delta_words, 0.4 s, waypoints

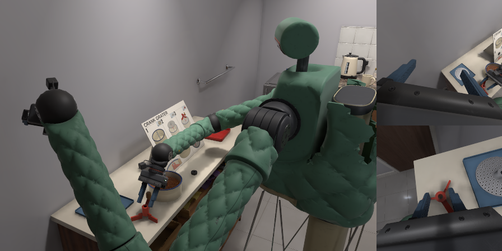R -177 760 992, -31 78 -55, -87 0 50, 46. L -402 338 798, -47 51 72, 88 35 33, 110. Camera 834, 0 39 92, 100 0 0

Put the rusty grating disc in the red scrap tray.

R right 20 up 50 away 50 cw 10 L right 0 tipaway 0
